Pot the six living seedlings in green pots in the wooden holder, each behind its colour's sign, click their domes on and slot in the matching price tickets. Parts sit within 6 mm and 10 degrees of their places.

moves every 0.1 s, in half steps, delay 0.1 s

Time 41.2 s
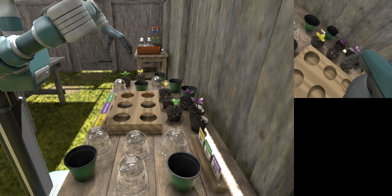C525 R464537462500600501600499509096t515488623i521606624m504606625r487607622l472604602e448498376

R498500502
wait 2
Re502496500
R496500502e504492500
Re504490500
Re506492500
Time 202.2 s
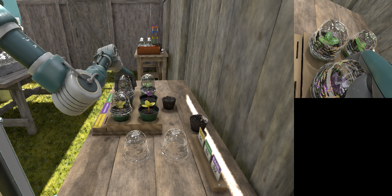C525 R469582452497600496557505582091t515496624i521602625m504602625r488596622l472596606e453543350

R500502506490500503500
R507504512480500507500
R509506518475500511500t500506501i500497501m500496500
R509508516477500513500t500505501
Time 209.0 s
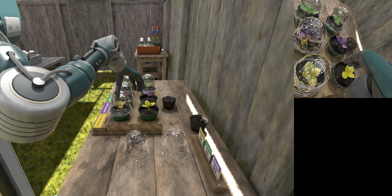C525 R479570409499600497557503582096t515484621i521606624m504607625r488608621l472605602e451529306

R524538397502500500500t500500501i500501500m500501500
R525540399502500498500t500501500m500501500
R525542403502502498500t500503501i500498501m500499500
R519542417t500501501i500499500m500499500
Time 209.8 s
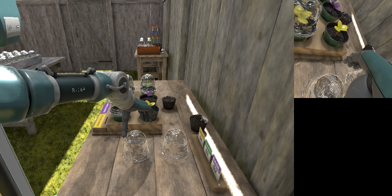C525 R489587371500600500557500582096t515490623i521605624m504605625r488607621l472605602e439512283

R496498502
hold
R496504500
R496524500
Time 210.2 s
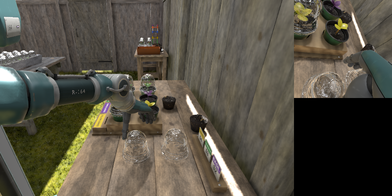C525 R489588371500600500557500582096t515487623i521606624m504606625r488607621l472605602e438512282

R494548500500502500500
R496564500
R498568500t500503501i500498501m500497500r500497500
R498560502t500508502i500492502m500492500r500491500l500496503
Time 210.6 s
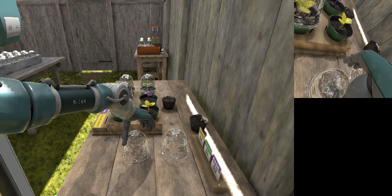C525 R489596371500600500558500582096t515487623i521606624m504606625r488607621l472605602e438516284

R496548502t500511501i500488501m500488500r500488500l500493504
R498528502500500498500t500511501i500491500m500488500r500488500l500493504
R498512500t500499500i500494499m500495500r500495500l501492504
Rt500501501i500505500m499500500r500496500l500496502
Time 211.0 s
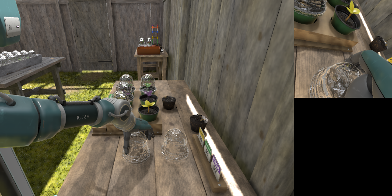C525 R489605371500600500557500582086t515494624i521595626m504594625r488595622l472598606e437521287

Rt500507501i500502500m500501500l500496502
hold
Rm500499500
Rt500505501i500499500
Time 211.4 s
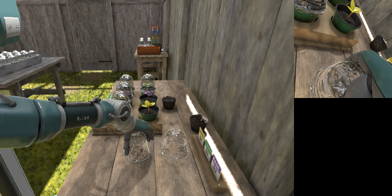C525 R489606371500600500557500582086t515495624i521597626m504595625r488591622l472592608e437522287

hold
hold
R496462504m500498500
R498426506
R501394518
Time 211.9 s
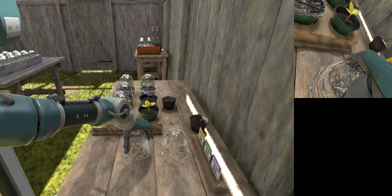C525 R489602371500600500558500582085t515496624i521597625m504595625r488591622l472592608e437521287

R504390534
R509394556e533482512
R516406571
R521422587
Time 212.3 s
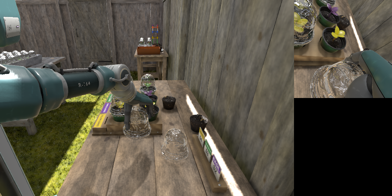C525 R491581379500600500558500582085t515496625i521597625m504595625r488591622l472592608e441515285

R523436599500498500500
R526450609
R526462613
R528474611
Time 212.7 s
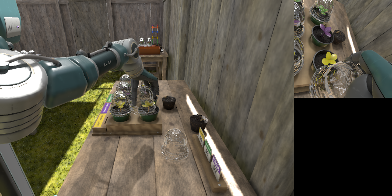C525 R496569399500600500557500582085t515496625i521597625m504595625r488591622l472592608e451521299

R526488603
R518512579
R511532551
R503528524
